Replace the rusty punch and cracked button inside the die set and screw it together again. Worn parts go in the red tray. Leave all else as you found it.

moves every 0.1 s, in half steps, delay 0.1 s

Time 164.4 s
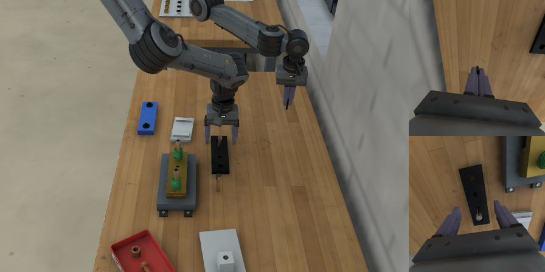C538 R514727533500600500400500500075e470618486 L570707565500600500401500510005e501643617

R500510500
hold
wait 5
R500500502
hold
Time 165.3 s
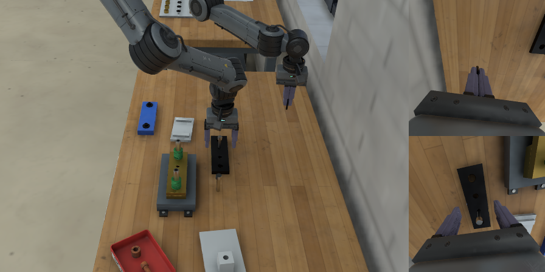C538 R514728533500600500400500500075e470619487 L570707565500600500401500510005e501643617

hold
hold
R500514500
R500528500
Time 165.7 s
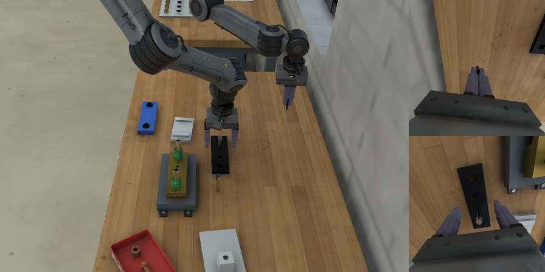C538 R514729534500600500400500500075e470619487 L570707564500600500401500510005e501643617

R500536502
R500536500
R500534500
R500528500
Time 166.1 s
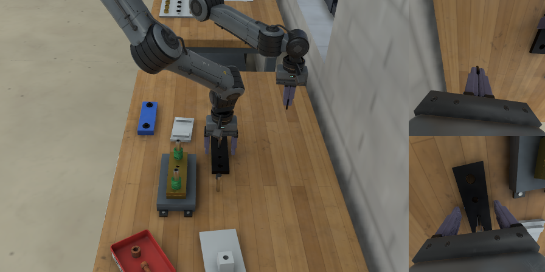C538 R514737534500600500400500500075e470622492 L570707565500600500401500510005e501643617

R500516500
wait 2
R500500500500500500460
R500500500500500500460
R500500500500500500460
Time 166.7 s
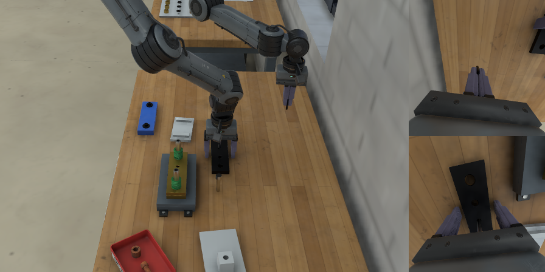C538 R514739534500600500400500500075e470622494 L570707565500600500401500510005e501643617

hold
R500500500500500500460
R500500500500500500460
R500500500500500500490
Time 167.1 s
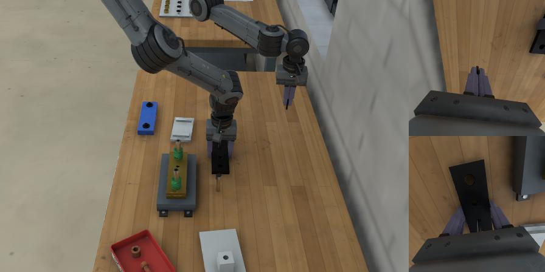C538 R514739534500600500400500499056e470622494 L570707565500600500401500510005e501643617

R500500500500500500490
R500500500500500500490
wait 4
R500478500
R500456500
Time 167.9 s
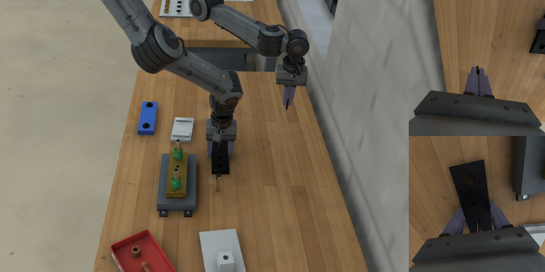C538 R513739534499600500400499499056e470622493 L570707565500600500401500510005e501644617

R504438500e505476462
R502428498
R497430494
R487438485
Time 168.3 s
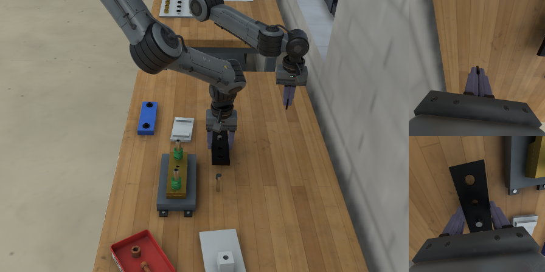C538 R513726533500600500400500500056e470617484 L570707565500600500401500510005e501643617

R475442470
R462444458
R451448445
R443454439e450470429
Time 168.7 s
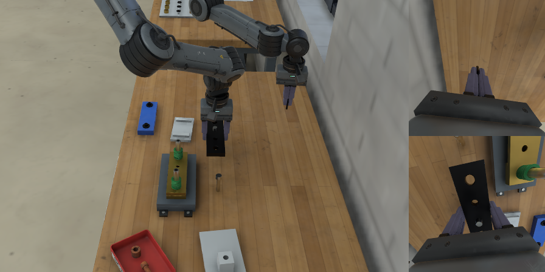C538 R506714526500600500400500499056e463613471 L570707565500600500401500510005e501643617

R442458435e446466431
R440462434e439466436
R438466434e433466442
R439470436e430466448
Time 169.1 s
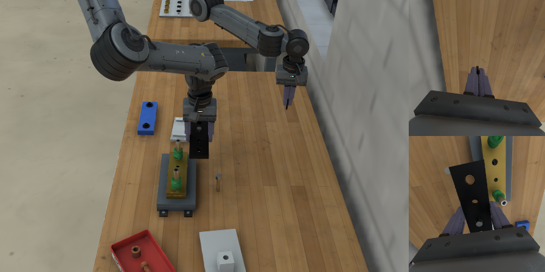C538 R495707514500600500400500499056e453607460 L570707565500600500401500510005e501644617

R449478443e437470458
R458490454e448476471
R473506469e465490487
R485518483e480502498
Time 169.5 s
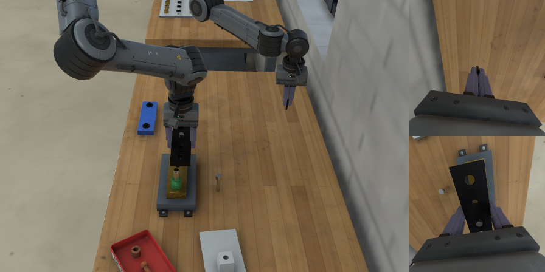C538 R482703500500600500400500499056e437601450 L570707565500600500401500510005e501644617

R495514493e494504501
hold
hold
hold
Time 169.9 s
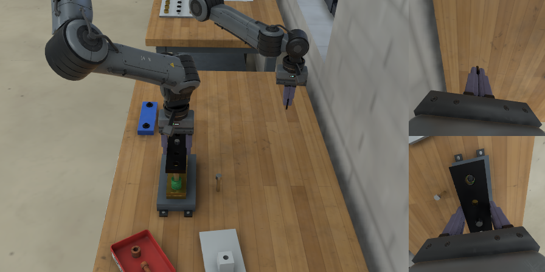C538 R481707499500600500400500499056e436602450 L570707565500600500401500510005e501644617

hold
R500498500
R500504498
R500510498
R500516500
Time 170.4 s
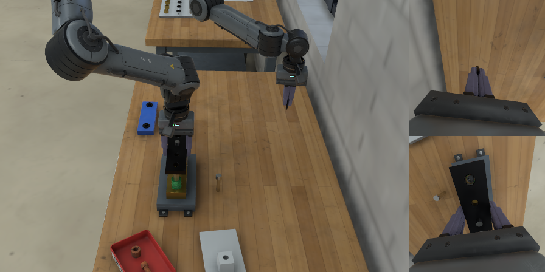C538 R481709499500600500400500499056e436602451 L570707565500600500401500510005e501644617

R500526500
R500532500
R500528500
R500518500
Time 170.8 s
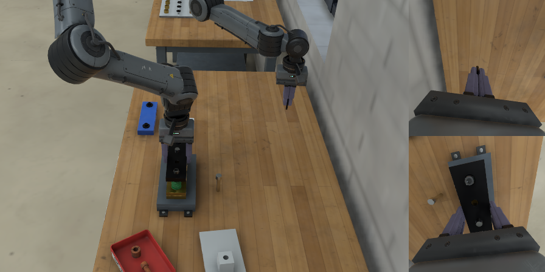C538 R481716499500600500400500499056e437606453 L570707565500600500401500510005e501644617

R500506498
hold
hold
R500502498500500500519
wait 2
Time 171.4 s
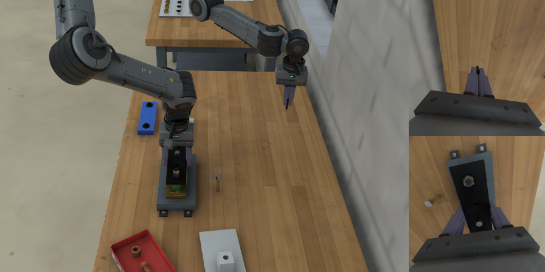C538 R481718499500600500400500499056e437607454 L570707565500600500401500510005e501644617

hold
hold
hold
R498496502
R500476500
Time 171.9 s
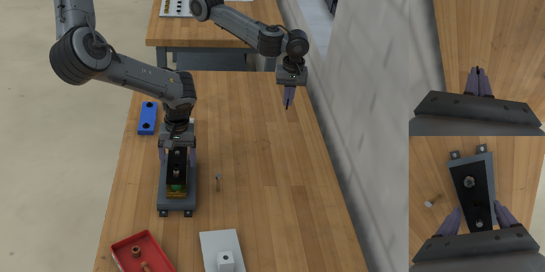C538 R481718499500600500400500499075e437607453 L570707565500600500401500510005e501644617

R508456499
R537456491e525478492
R567470488500500500465e548484502
R590492484e563496516
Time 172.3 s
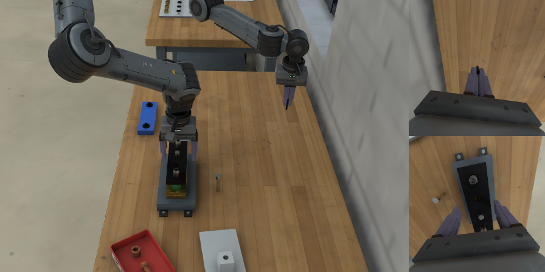C538 R486710498500600500400500499075e441603452 L569707564500600500401500510005e501643617

R596510483e570504526
R588516484
R572520486
R549524490
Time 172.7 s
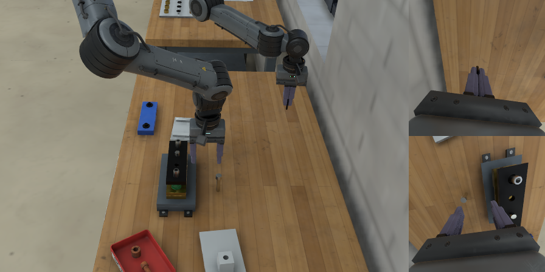C538 R506712494499600500400499499048e455604458 L570707565500600500401500510005e501644617

R531524495
R514516497
hold
hold
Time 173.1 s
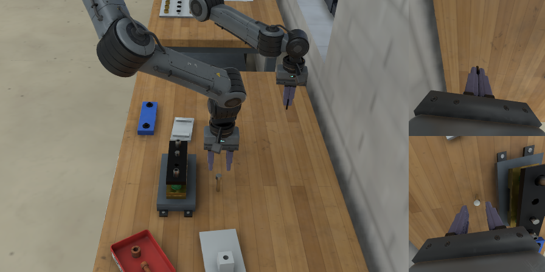C538 R512716493499600500400499499040e458606461 L570707565500600500401500510005e501644617

hold
R500512500
R500526500
R498532502
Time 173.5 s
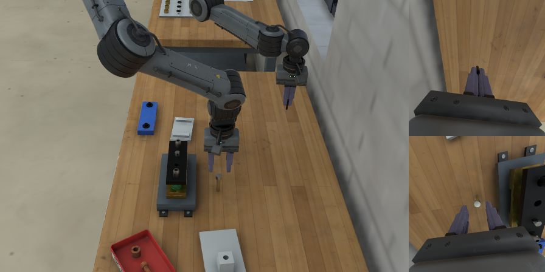C538 R512719493500600500400500500040e459607463 L570707564500600500401500510005e501644617

R498532502
R500530500
R500526498
R500514500
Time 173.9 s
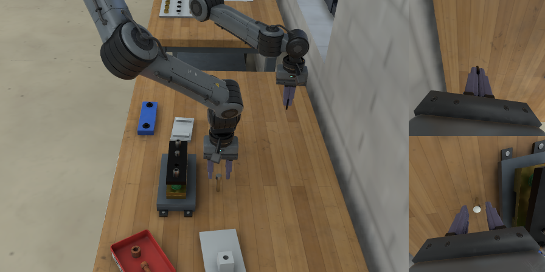C538 R511725493500600500400500499040e459610466 L570707565500600500401500510005e501644617

hold
hold
R500500500500500500460
R500500500
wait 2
